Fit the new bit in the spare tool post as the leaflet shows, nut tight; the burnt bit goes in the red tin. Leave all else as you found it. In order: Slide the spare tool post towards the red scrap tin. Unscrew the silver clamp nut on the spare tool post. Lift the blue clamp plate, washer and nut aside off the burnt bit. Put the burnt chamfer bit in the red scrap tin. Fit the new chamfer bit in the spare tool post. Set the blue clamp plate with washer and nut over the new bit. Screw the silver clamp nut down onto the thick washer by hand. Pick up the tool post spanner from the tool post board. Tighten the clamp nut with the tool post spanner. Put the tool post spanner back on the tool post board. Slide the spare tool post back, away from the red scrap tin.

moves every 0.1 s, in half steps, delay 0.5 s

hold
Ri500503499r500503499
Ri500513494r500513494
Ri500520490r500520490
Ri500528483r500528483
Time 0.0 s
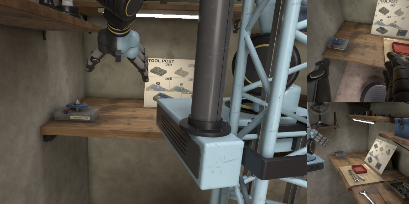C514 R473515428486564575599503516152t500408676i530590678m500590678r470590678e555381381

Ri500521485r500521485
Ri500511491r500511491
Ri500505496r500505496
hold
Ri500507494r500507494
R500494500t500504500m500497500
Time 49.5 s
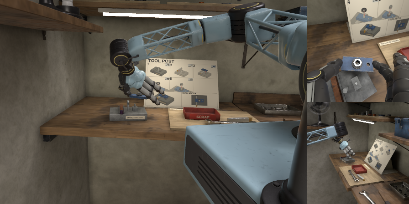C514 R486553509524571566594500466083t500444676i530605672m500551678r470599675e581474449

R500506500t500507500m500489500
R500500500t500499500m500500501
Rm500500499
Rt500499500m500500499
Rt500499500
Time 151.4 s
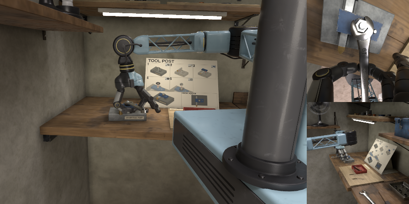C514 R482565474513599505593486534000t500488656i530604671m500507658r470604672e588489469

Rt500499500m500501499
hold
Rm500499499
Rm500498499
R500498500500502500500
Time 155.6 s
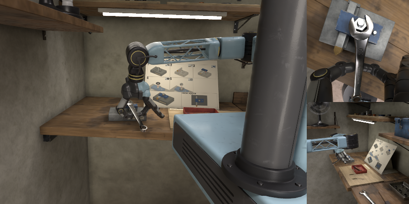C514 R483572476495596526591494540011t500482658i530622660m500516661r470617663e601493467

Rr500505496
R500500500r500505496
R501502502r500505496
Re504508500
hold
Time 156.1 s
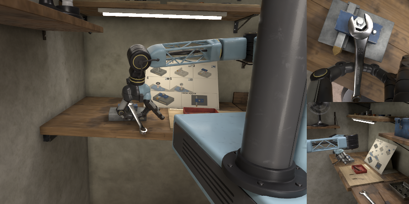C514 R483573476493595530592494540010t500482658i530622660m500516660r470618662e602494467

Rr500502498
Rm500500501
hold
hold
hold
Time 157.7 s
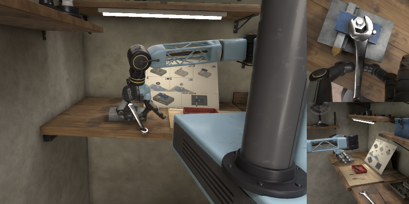C514 R483573477493595530592494540016t500479658i530622660m500519660r470623659e603495467

R501496497
R503490497503498501500
R504484494505498502500
R506484493505500502500
R502490495503500501500
hold
R500500500
Rt500502500i500503497m500499499r500502498
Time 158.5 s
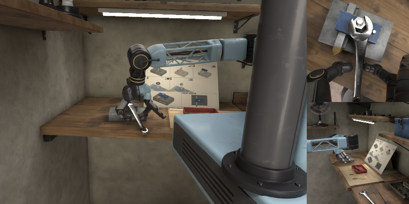C514 R484572476493595531591494540024t500476658i530622660m500523661r470623659e603494467

Rt500506500m500495499
Rt500506500m500495500
Rm500495500
Rt500499499i500503497m500499499r500502498
Rt500500498i500502499m500496497r500501499
Rt500503498i500498502m500493496r500497503
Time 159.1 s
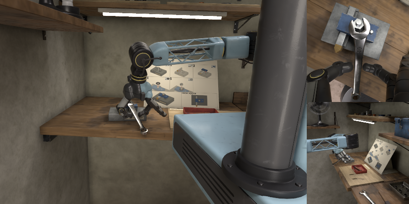C514 R484570475492594533591494540022t500476658i530622660m500522660r470623659e604492466

Rt500504498i500493505r500493506
Ri500492506m500493497r500491507
Rt500504498i500492506r500491506
Ri500492505r500494505
Ri500492505r500494504
Ri500492505r500492505
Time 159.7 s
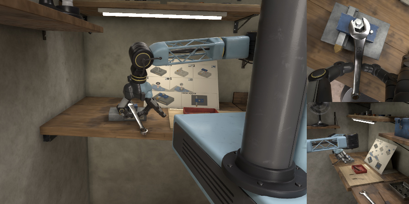C514 R484570476492594533591494540016t500479657i530621661m500518659r470620661e604492466

Rt500504498i500492505m500493497r500494504
R501492497492500496500t500506498i500492504m500490496
R504484494482500492500r500498501
R506478493475500490500t500507497i500496502m500489495r500499500e490496502
R506476493471498490500i500496502e488502502
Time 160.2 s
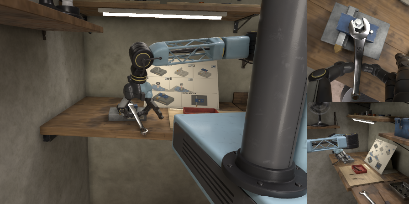C514 R484570476492594533591494540015t500479657i530607670m500518659r470608670e604492466

R506476493471498490500t500507497r500498501e486502503
R506476493472500489500r500496502e484502504
R507480491478500491500
R508486488483500496500
R511488485490500497500
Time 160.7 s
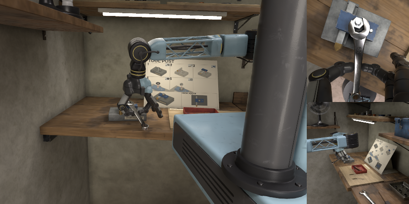C514 R485567474497598521591495541014t500480657i530598675m500518660r470602673e603491467

R511490485i500499500r500498501
R508484488
R505474496
R502476499
hold
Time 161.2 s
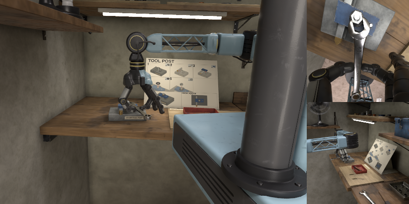C514 R487562471503600501591497542014t500480658i530595676m500518660r470599675e601492467

hold
hold
hold
R509486501500504500500
R524476502500512500500
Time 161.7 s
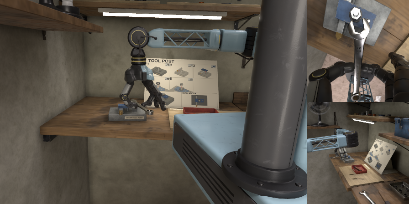C514 R489558469504600500590497543014t500480658i530594676m500518660r470597676e602489466

R556480502500532500500e556492485
R585492504500548500500e585498477
R600500505500556500500
R602498504500558500500
R602498504497558499500e595490458
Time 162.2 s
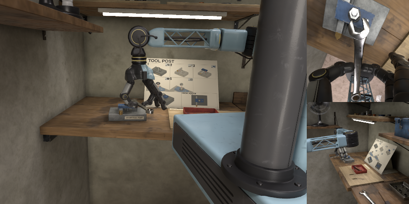C514 R490557470504600500591497541014t500480658i530594676m500518660r470597676e602489466

R603498506497558499500e592494455
R603500506499558498500e592494450
R600498505500558500500e590490445
R600498505500556500500e587492442
R602498504499556498500e582492439
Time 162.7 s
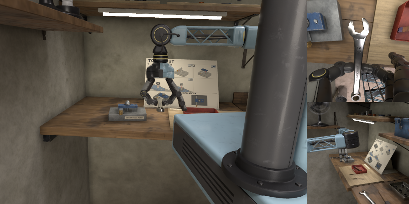C514 R513555471503600499600497497014t500480658i530594676m500518660r470597676e623486460

R602500504499556498500
R600500505499558498500
R600498505499558498500e573486428
R600498505499558498500e569494427
R603498506500556500500e564494425
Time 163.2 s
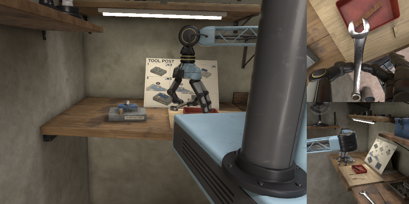C514 R539555472501600497585498447014t500480658i530594676m500518660r470597676e648484446

R603498506500556500500e560488422
R600500505499556498500e555488424
R591504504499554498500e545494432
R574514504499542498500
R552526502499530498500
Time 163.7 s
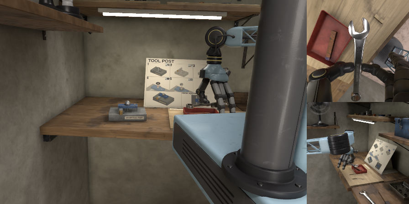C514 R566555474500600497546497411014t500480658i530594676m500518660r470597676e668482427

R526542501500516500500
R508548499
R502532499e501522504
R500512500
hold
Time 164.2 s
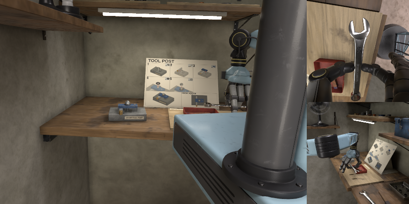C514 R589557475498600497503497400014t500480658i530594676m500518660r470597676e682481409

hold
R499518498497500497500
R499536498494500496500
R497540499495500498500
R497528499497500499500
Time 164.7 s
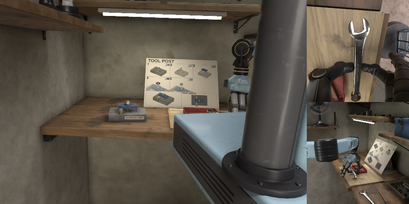C514 R591565475498600497498497400014t500480658i530594676m500518660r470597676e684485407

R499520498
R500516500t500505497m500491496e501514502
R500510500t500502499m500497499
Rt500499500m500501500
hold
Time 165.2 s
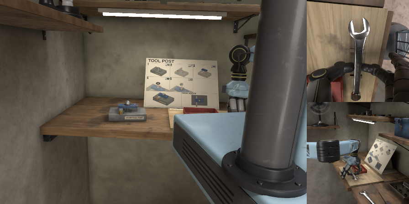C514 R591572475500600494498494400014t500480658i530594676m500518660r470597676e683487410

Rt500499500
Rt500499500m500500499
Rt500497500m500503500
Rt500494500i500510495m500505500r500509495
Ri500519489r500516490
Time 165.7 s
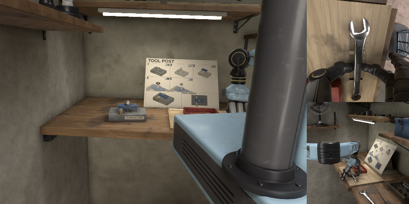C514 R591575475500600494498494400017t500479658i530594676m500519660r470597676e683490410

Rt500497500i500520488r500516490
Ri500519488r500516489
Ri500513491r500513490
Ri500508494r500509492
Ri500503497r500505495
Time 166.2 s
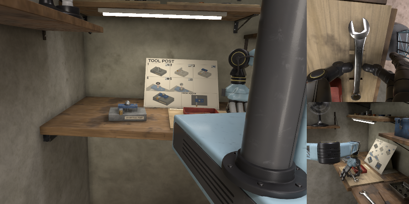C514 R591575475500600494498494400025t500475658i530599674m500523660r470601674e683490410

Ri500501498
Ri500502498r500502499
Ri500505496
R500494500i500505496
R500472500
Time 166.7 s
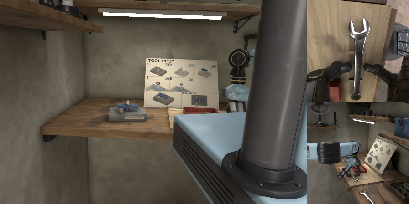C514 R591575475500600494498494400028t500473658i530623658m500525660r470622659e683490410

R498446501
R488434502501494502500e496472500
R472438506504486505500e493480505
R445446512508472510500e486496520
R419452518513458512500e478502534
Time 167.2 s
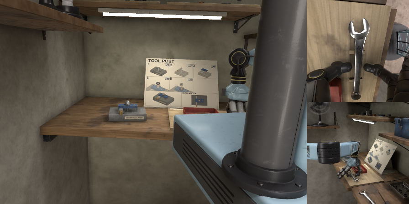C514 R591574475500600494498494400028t500473658i530625657m500525660r470625657e683489410

R403456521518452513500e475508541
R401456522519450512500e472512545
R403456519519450512500
R403460519519450512500
R401464522519450512500e466520547
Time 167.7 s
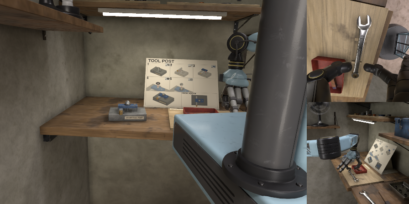C514 R583558477496600498512498401028t500473658i530624658m500525660r470625657e681483411

R401470522518452515500
R401480522516452515500
R401486522516452515500
R400492525515454516500e455548551
R398500525511454519500e454560549
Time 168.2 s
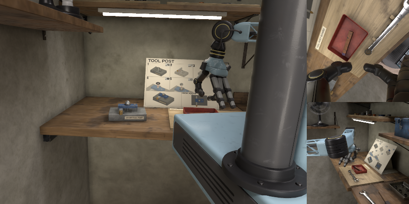C514 R557547482484598510554517418028t500473658i530623658m500525660r470625657e672485423

R398510525510454520500e451570551
R398514525508454522500
R398520525507456525500
R398528525508456527500e440588540
R399526527511458528500e435592537
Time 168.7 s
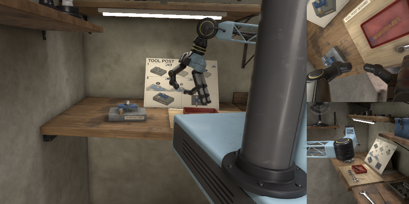C514 R530543488467594512580534451028t500473658i530623658m500525660r470625657e661493437

R403526526511460528500e437590530
R424518520509470524500e449570519
R449514513506480517500e464548511
R474508505504492509500
R492504501501498504500
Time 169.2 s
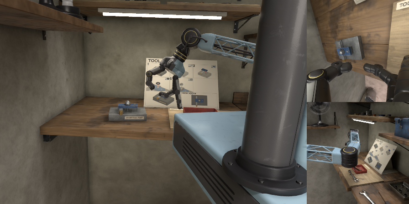C514 R503547495446584500584553490028t500473658i530623658m500525660r470625657e646511449

R500500500
hold
hold
hold
Rt500498503i500500499m500502503r500498501
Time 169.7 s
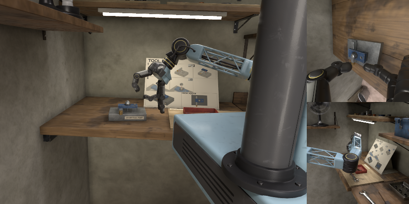C514 R488551498435576492575565510028t500473658i530623658m500525660r470625657e634526454

Rt500485513i500492506m500516513r500491508
Rt500462520i500483512m500540519r500479514
Rt500447516i500476514m500550515r500474516
Rt500453507m500543505r500479512
Ri500491504
Rt500484496i500494502m500513498r500493502
Rm500508499r500495502
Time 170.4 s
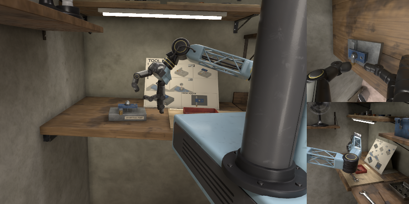C514 R488551498435576492575565510037t500469662i530619662m500529665r470622660e634526454

Rm500505499
R496506500t500497499
R487518499
R480526499
R478524498
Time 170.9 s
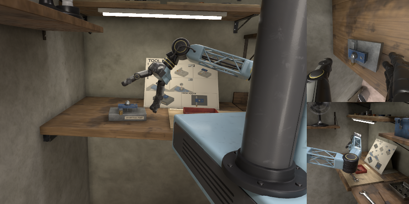C514 R488551498435576492575565510150t500412678i530594677m500585679r470594677e634526454

R480516497
R478506498
R478502498
R475500496
R468500495
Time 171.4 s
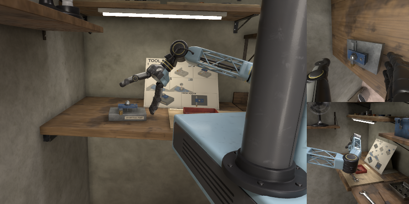C514 R486554498435576492575565510152t500407676i530591678m500590678r470591678e632528455

R457502493499502503500r500496501
R446502492500504504500i500493503m500493503r500492503e466510513
R438504489i500488505m500488505r500487505
R429504486i500482508m500481509r500481509
R422504485499502513500i500475511m500474512r500473512
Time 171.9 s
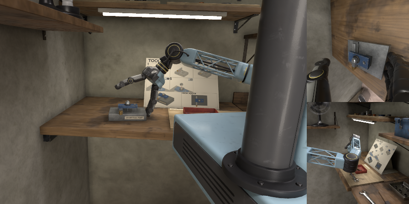C514 R481556498436576492576565509152t500407676i530594677m500593677r470594677e629527457

R415502483i500468514m500468515r500469515
R409502479499502520500i500464516m500463517r500463517
R409502479500502522500i500460517m500458518r500459518e462544506
R414502481500502522500i500456518m500454519r500454519e463544505
R425500483500502522500i500453518m500450519r500451519e473544502
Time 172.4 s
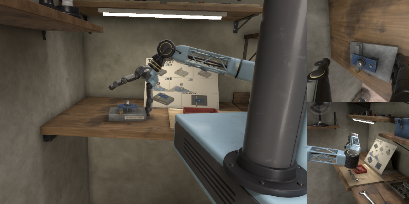C514 R474556497440580494580560507152t500407676i530610668m500611667r470612666e621522461

R443500485i500452516m500449517r500448518
R462498489i500455513m500452514r500449515
Ri500459510m500455511r500452512
R469494490498502518500i500463508
Ri500469506r500461508
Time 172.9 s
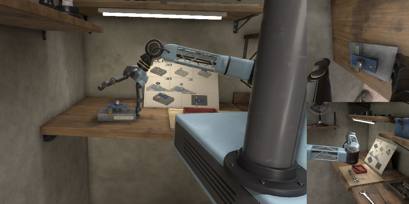C514 R462556496442581496581559506152t500407676i530606670m500607670r470608669e611519465

Ri500474505m500470505r500466506
Ri500479504m500474504r500470505
Ri500483504m500478504r500473505
R481488494i500486503m500481504r500476505
Ri500489502m500483503r500478504
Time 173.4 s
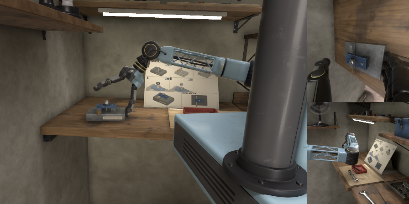C514 R458557495439579496579561505152t500407676i530581681m500583681r470584680e609521465

R483490496i500491502m500486503r500481504
R482490496i500494501m500488503r500482504
R470492494498504507500i500496501m500490503r500484504
R454492492500508506500i500497500m500491502r500485503
R445494489501510508500i500497501m500491502r500484504
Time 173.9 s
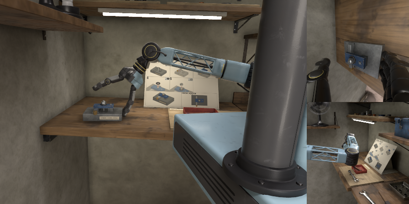C514 R457557495437578496578563505148t500407676i530577683m500578682r470580682e609523465

R437496485499508509500i500495501m500488503r500481505
R434500484498508511500i500492503
R430502484499508513500r500471509
R427502481499508515500i500484507m500475510r500465512e469528503
R424502479i500480508m500470511r500460514e467538502
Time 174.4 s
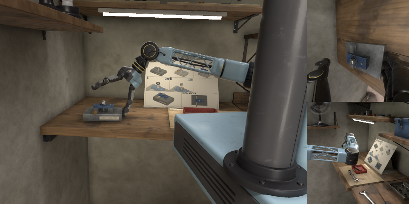C514 R455556495438578498578562503152t500408676i530585680m500586680r470588679e607521465

R422502480497506520500i500475510m500465513r500455516
R422502485i500471511m500461514r500450516
R422502486498506522500i500469512m500458515r500447517
R425502488498506522500i500467512m500456514r500446516
R427502487498506522500i500466511m500456513r500445514
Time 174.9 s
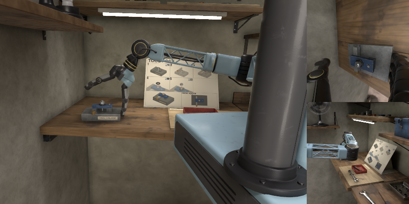C514 R447556494441581502581559500152t500407676i530601673m500603672r470606670e599516468

R430502490500506522500i500467510m500457512r500447512
R433498491i500471509m500461510r500451510
R435498492501504519500r500454508
R447496494
Rm500469506r500460506
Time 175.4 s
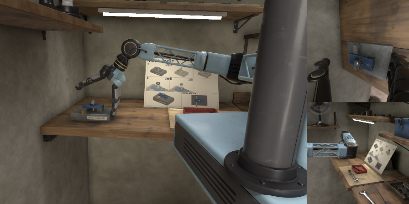C514 R437556492442581503581558497152t500407676i530597675m500598675r470599675e590515469

Ri500481505m500472506r500463506
R473494497500500517500i500483504m500474505r500465506
Ri500485504m500477505r500468505
R476494498i500487503m500479504r500470505
R478494500i500489503m500481504r500473505
